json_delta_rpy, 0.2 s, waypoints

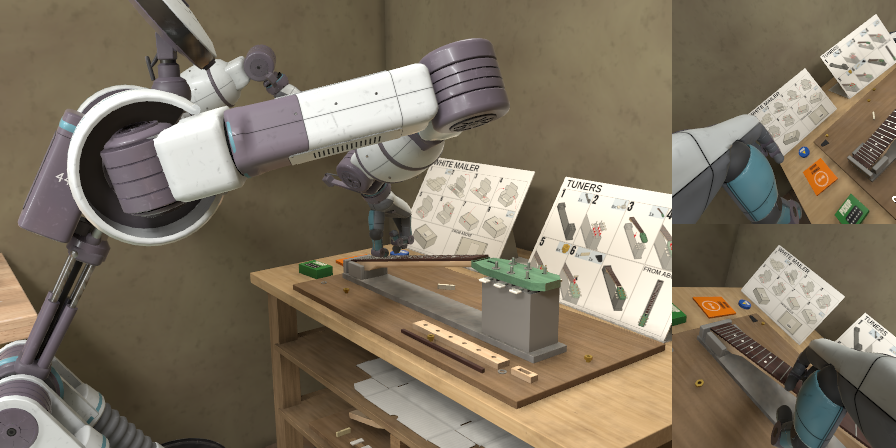R 616 111 134, 0 -2 -100, 89 45 -1, 13, tips 24 35 133, 26 82 135, 9 54 92. L 561 516 352, 0 0 -100, -100 0 0, 42, tips 21 -16 153, 21 -101 155, 9 -55 92. Base. Camera -19 -1274 566, 33 92 -23, 94 -35 -4

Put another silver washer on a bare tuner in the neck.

{"right": {"position": {"x": -16.1, "y": 50.4, "z": -15.0}, "rotation": {"roll": 0.6, "pitch": 0.3, "yaw": 9.0}, "thumb": {"thumb_x": 0.1, "thumb_y": -0.1, "thumb_z": 0.0}, "index": {"index_x": 0.0, "index_y": 0.1, "index_z": -0.1}, "middle": {"middle_x": 0.0, "middle_y": 0.5, "middle_z": -0.3}}, "left": {"position": {"x": 0.0, "y": -0.7, "z": 0.0}, "rotation": {"roll": -0.1, "pitch": -0.1, "yaw": 0.0}, "thumb": {"thumb_x": 0.0, "thumb_y": -0.1, "thumb_z": 0.0}, "index": {"index_x": -0.4, "index_y": 0.7, "index_z": 0.0}, "middle": {"middle_x": 0.0, "middle_y": 0.5, "middle_z": -0.3}}, "base": {"forward": -0.1, "left": 0.0, "turn_left": 0.0}}
